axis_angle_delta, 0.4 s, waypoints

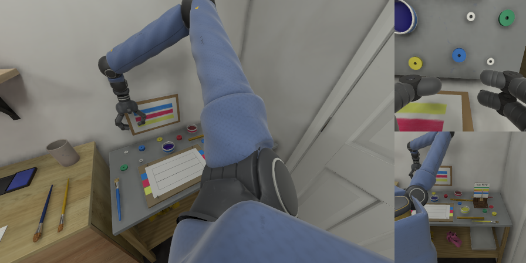R 752 -502 196, 0 1 -100, 55 83 1, 48, tips 0 -36 159, 15 35 160, -15 35 160. Base. Head -63 37. Camera 95 -84 671, 36 -71 -61, -89 -46 0

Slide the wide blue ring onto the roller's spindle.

position: 0.0 0.0 -10.8; gripper: 4.8; thumb: 0.0 0.1 0.0; index: 0.0 0.0 0.0; middle: 0.0 0.0 0.0
base: 0.0 0.0 0.0
